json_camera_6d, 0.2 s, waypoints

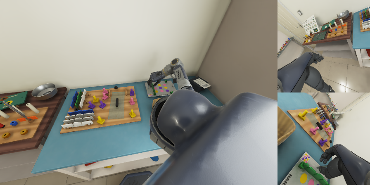R 112 -58 803, -15 51 85, -98 5 -20, 12, tips 14 33 124, 24 60 125, 6 61 126, -10 41 62, -22 40 56. L -497 363 83, 0 72 70, 79 43 -45, 96, tips 15 12 123, 21 -106 124, 4 -106 125, -13 -107 122, -28 -104 102. Base. Head -52 44. Camera 602, 0 -72 -70
{"right": {"position": [0.112, -0.058, 0.803], "rotation": [0.140, 0.861, -0.489, -0.979, 0.047, -0.198], "gripper": 0.012, "thumb": [0.014, 0.033, 0.124], "index": [0.024, 0.060, 0.125], "middle": [0.006, 0.061, 0.126], "ring": [-0.010, 0.041, 0.062], "little": [-0.022, 0.040, 0.056]}, "left": {"position": [-0.497, 0.363, 0.083], "rotation": [0.618, -0.547, 0.565, 0.786, 0.429, -0.445], "gripper": 0.096, "thumb": [0.015, 0.012, 0.123], "index": [0.021, -0.106, 0.124], "middle": [0.004, -0.106, 0.125], "ring": [-0.013, -0.107, 0.122], "little": [-0.028, -0.104, 0.102]}, "base": [0.000, 0.000, 0.000], "head": [-0.906, 0.769]}

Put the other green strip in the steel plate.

{"right": {"position": [0.070, -0.064, 0.784], "rotation": [0.141, 0.869, -0.475, -0.979, 0.051, -0.197], "gripper": 0.012, "thumb": [0.015, 0.034, 0.124], "index": [0.024, 0.060, 0.125], "middle": [0.006, 0.061, 0.126], "ring": [-0.010, 0.041, 0.065], "little": [-0.021, 0.040, 0.060]}, "left": {"position": [-0.497, 0.364, 0.083], "rotation": [0.618, -0.548, 0.564, 0.786, 0.430, -0.444], "gripper": 0.096, "thumb": [0.015, 0.012, 0.123], "index": [0.021, -0.106, 0.124], "middle": [0.004, -0.106, 0.125], "ring": [-0.013, -0.107, 0.122], "little": [-0.028, -0.104, 0.102]}, "base": [0.000, 0.000, 0.000], "head": [-0.905, 0.769]}
